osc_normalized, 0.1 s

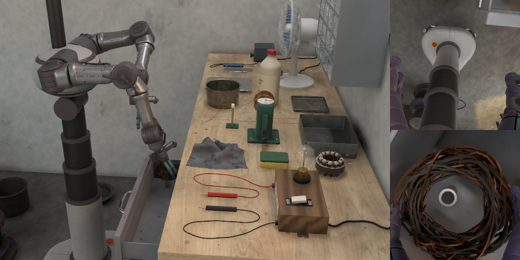R 393 -149 79, 26 22 -94, 64 -77 0, 83, tips 0 -51 95, 8 48 96, -8 50 95. L 274 -28 214, 0 0 -100, 0 -100 0, 83, tips 0 50 96, 8 -49 97, -8 -49 97. Camera 643 -1623 968, -9 89 -44, 99 10 0

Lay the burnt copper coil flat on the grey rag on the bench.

[-0.015, 0.000, 0.116, 0.000, -0.001, -0.008, -0.76, 0.000, 0.000, 0.000, 0.000, 0.000, 0.000, 0.000, 0.000, 0.000, 0.000, 0.000, 0.000, 0.000, 0.000, 0.000, -1.00, 0.000, 0.000, 0.000, 0.000, 0.000, 0.000, 0.000, 0.000, 0.000]
